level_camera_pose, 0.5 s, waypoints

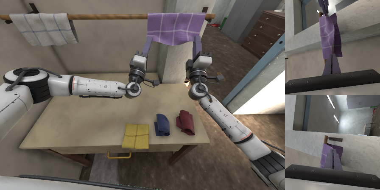R 254 206 525, 13 -41 90, -1 91 42, 2. L 33 208 522, 29 -40 87, -1 91 42, 2. Base. Head 6 49. Camera 1359, 0 75 66, 100 0 0
R563551381513459590499591542002 L508552380529460587499591542002 B500500500 E500500

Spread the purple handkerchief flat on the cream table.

R563551380512462592499592538000 L509551379529464589499593538000
